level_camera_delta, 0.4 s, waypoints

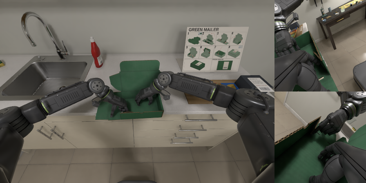R 40 525 385, 0 100 0, -100 0 -4, 45, tips 13 10 105, 17 68 105, 3 68 105, -10 68 102, -23 70 92. L -83 520 311, 3 96 -27, -99 0 -11, 57, tips 12 11 103, 13 -82 106, 5 -37 62, -9 -33 55, -18 -32 51. Base. Head 0 48. Camera 1449, 0 74 67, 100 0 0

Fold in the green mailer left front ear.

R501516500499500501485t498510500i499496500m500501501r500500500l500500500 L472501522511495499501t500500500i500498499m500500500r500500500l500500500 B500500500
